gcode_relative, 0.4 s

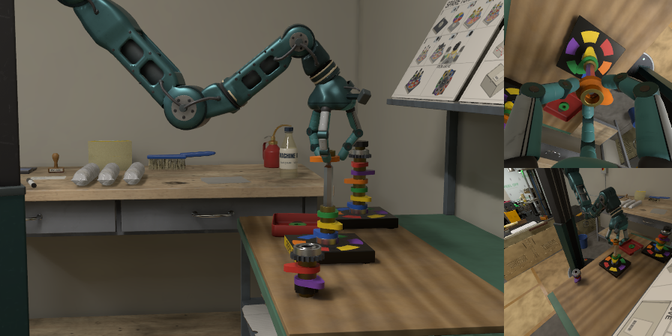R 522 -300 1106, 0 0 -100, -93 36 0, 38, tips 0 -23 151, 26 15 151, -25 15 152. Base. Camera -276 -1417 1250, 48 87 -13, 88 -48 0

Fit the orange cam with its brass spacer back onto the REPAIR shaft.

G91 G1 X0.1 Y0.6 Z-9.3 A0.0 B0.0 C0.0 S23.8
M100 (index) -0.9 1.0 -0.4
